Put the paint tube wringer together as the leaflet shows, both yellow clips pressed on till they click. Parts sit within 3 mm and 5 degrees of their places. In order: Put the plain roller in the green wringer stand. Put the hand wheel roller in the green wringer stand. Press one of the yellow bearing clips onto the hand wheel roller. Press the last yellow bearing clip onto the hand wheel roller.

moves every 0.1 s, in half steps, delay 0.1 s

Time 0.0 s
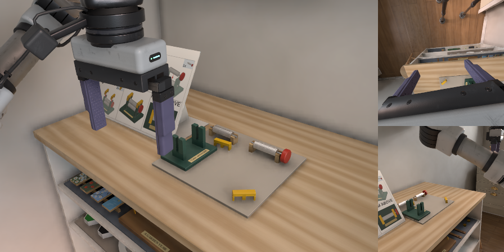C528 R477555338499600500418500557110e435522415

hold
B505499500
B516498500
B527496500
B527496500
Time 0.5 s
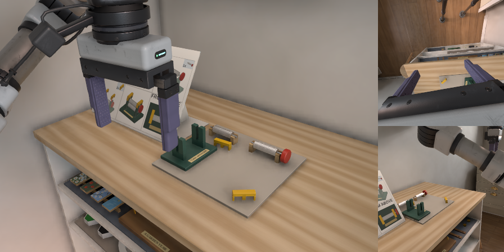C528 R481554343500600500418500557110e439522419

B516498500
hold
hold
hold
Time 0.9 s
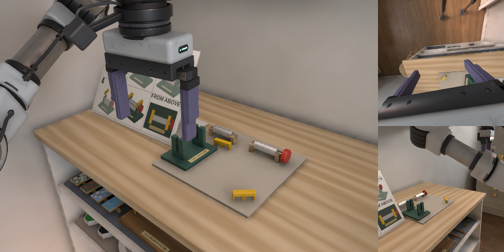C528 R484554346499600500418500557110e442522422

hold
hold
hold
hold
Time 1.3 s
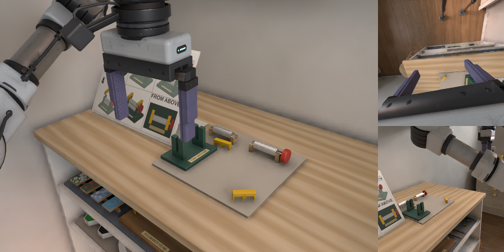C528 R484555346499600500418500557110e442522422

hold
R507508520500498500460
R513518544500496500460
R520530570500490500460
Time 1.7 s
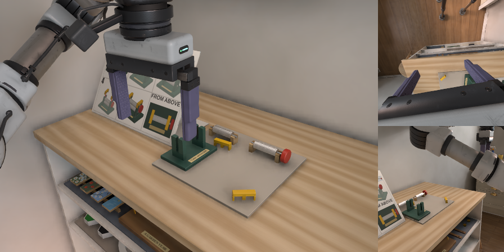C528 R486556350499600500417500556110e440525425

R525538589500480500500
R529542596500470500460
R530542598502464499460
R530540598502462499472
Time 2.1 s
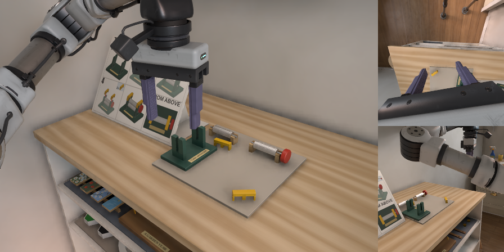C528 R491564368499600499409499541070e433532431

R530540598500462500500
R532542599500462500500e455502509
R532542599502462499500e454482502
R530540598502460499500
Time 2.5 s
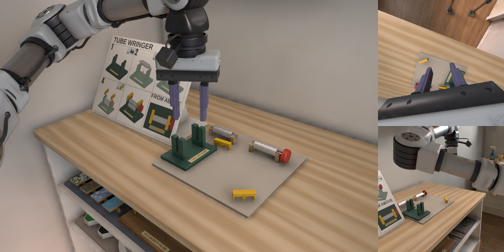C528 R499575392499600499400499509042e421535435

R530540598502460499500
R532542599502460499500
R530542598502462499500
R530540598502462499500
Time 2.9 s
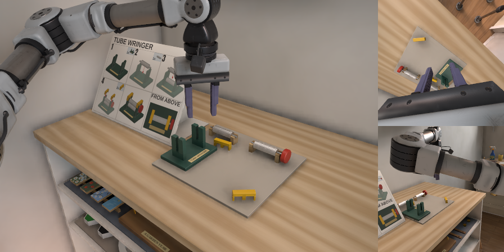C528 R506584414500600499402499480042e418539436

R532540599502460499500
R533542598500460500500
R532542596500462500500
R532542596503462500500
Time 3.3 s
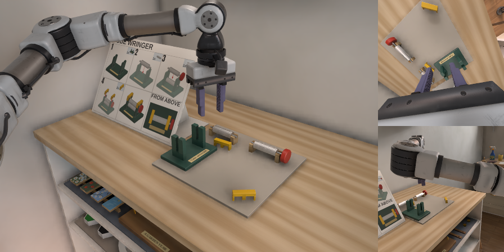C528 R512593435499600499412499452042e422544437

R533546595502460499500
R532552593502464499500
R530558588502468499500
R525566573502478499500
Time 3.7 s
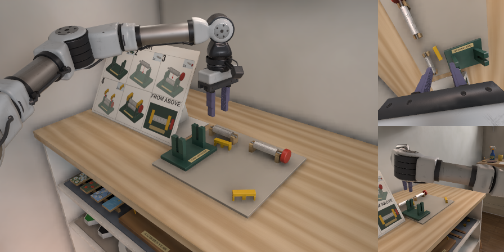C528 R519604455499600499429499430042e430550436

R520568554502488499500
R513552531
R509530511
R504512502
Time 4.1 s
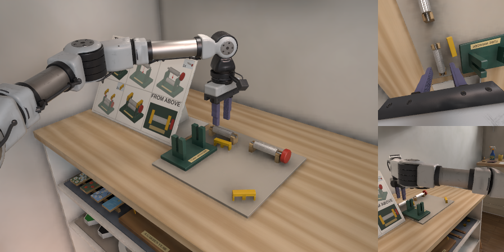C528 R522616463500600499432499426042e435556436

hold
hold
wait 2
R503514497
R506530495502498499500
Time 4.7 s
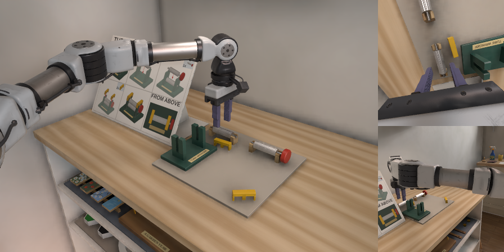C528 R522616463500600499432500426042e435557436

R505536496
R503534500
R501530502
R500524500
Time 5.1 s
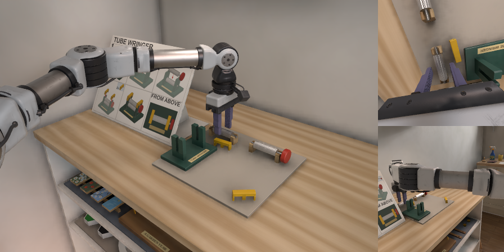C528 R523624463500600500433500426042e436561436

R500512500
hold
hold
R500500500500500500460
R500500500500500500460
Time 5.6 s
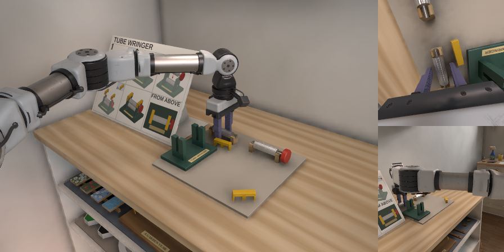C528 R523626463500600500433500426042e436562436

R500500500500500500460
R500500500500500500463
hold
hold
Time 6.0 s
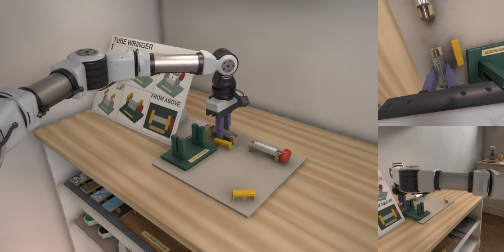C528 R523626463500600500433500426021e436562436

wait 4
R500490500
R500474500
R499450498500498500500
R496432495500492500500
R489432491500474500500
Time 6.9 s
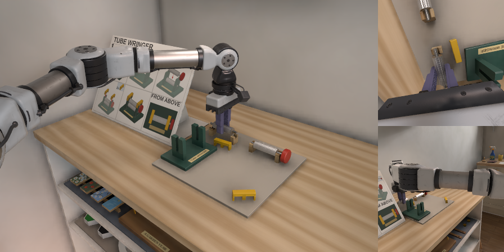C528 R523621463500600500433500425021e435559436

R481444487498452501500
R476458484498442501500
R473468478500440500500
R469476476500438500500
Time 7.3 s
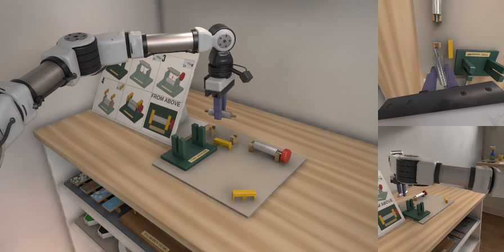C528 R518608459500600500465500406021e429550437

R465484474500438500500
R464490473500438500500
R463494471499438498500
R463496471499438498500
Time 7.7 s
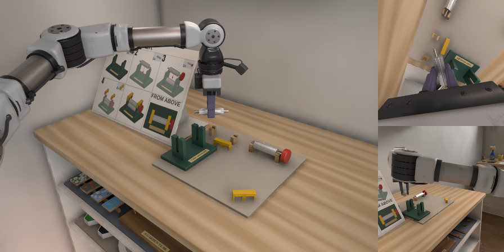C528 R511604454500600501511501401021e419546438

R464498473500438500500
R463500471498438501500
R463502471498440501500
R461506470500448500500
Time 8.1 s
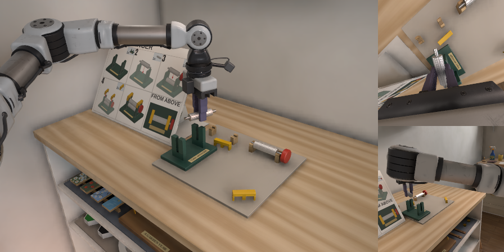C528 R503604448500600501550500413021e413543438

R460510468500458500500
R471512478500476500500
R485512489
hold
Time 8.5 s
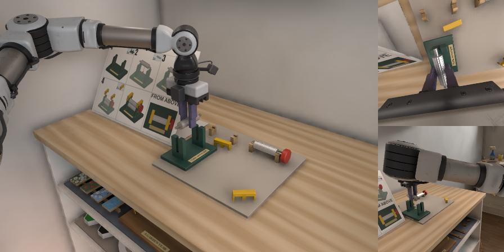C528 R495606442500600501574501433021e404541437

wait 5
R500500500
hold
hold
R503502497498500501500
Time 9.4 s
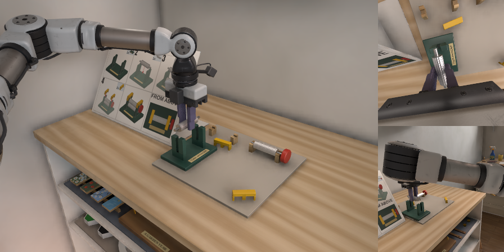C528 R495607442500600501574501433021e404541437

R505504496497498503500
R505508496
R502510499
R500514500
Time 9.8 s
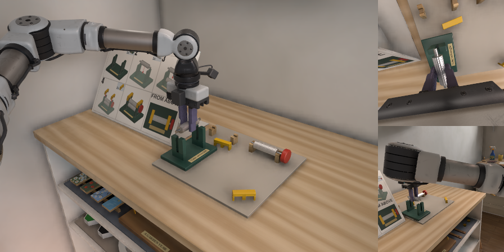C528 R496609441499600500575501434021e406542437

R499520498
R500530497
R500538500
R500542500
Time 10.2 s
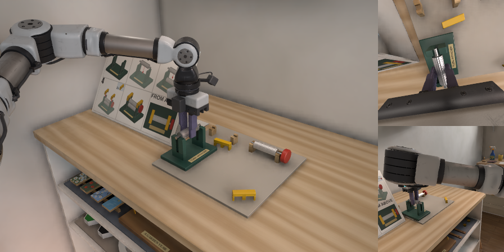C528 R496614441499600500575501433021e406544438

R500544500
R500536500
R500526500
R500512500
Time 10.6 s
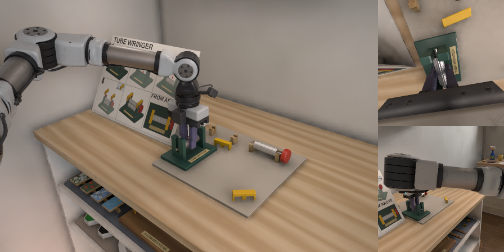C528 R495623441499600500575501433021e406548439

hold
R500500500499500498500
hold
R500500500500500500516
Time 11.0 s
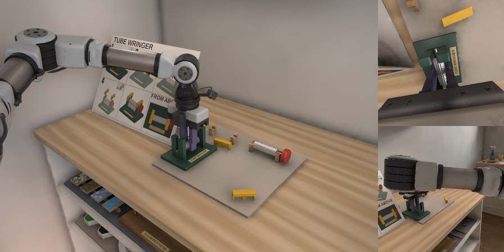C528 R496624441500600500575500433021e406549439

hold
hold
hold
hold
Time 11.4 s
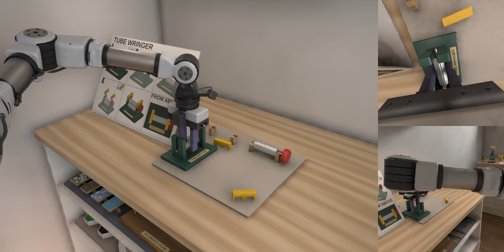C528 R496624441499600500575500433036e406549439

hold
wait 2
R500490500500500500509
R500476500
R503452500
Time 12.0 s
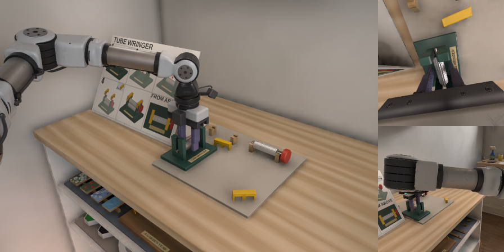C528 R496621441499600500575500433037e406548439

R513432500500502500500
R538430499500508500500
R563442497500518500500
R571466497500536500500
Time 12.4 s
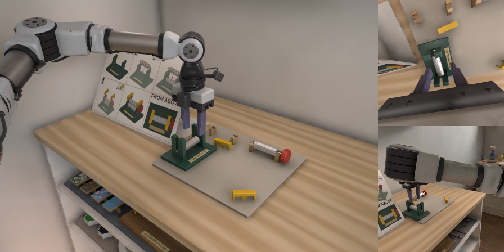C528 R501608441500600500571500430046e409543438

R567486496500552500500
R563496497500560500500
R563498497500562500500
R563500497500562500500
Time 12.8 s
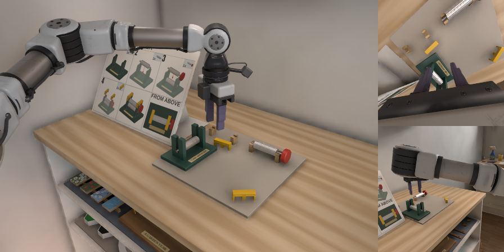C528 R516605440499600499539500408046e424544437

R561502498502560499500
R561502498502560499500
R563500497502562499500
R563502497500562500500
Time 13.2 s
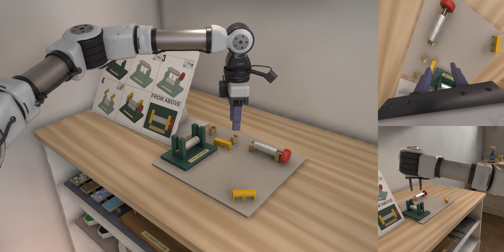C528 R530605439499600500494500400046e437547434

R560506496500560500500
R558514498502560499500
R556522497502558499500
R547536497500548500500
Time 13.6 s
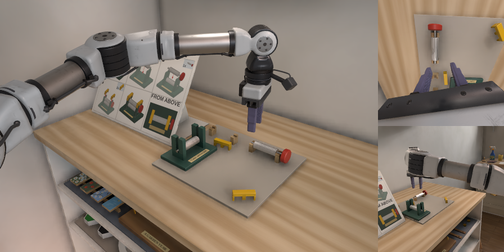C528 R544608438500600500445500416046e454552426

R537548497500534500500
R520540499500518497500
R506524500
hold
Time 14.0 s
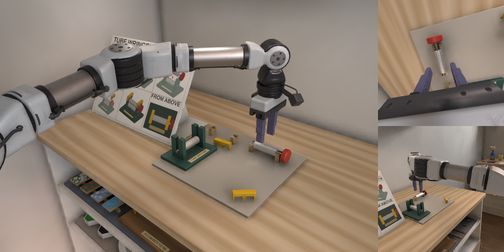C528 R549616438500600500432500426046e459556424

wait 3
R500500500
hold
hold
R503516497
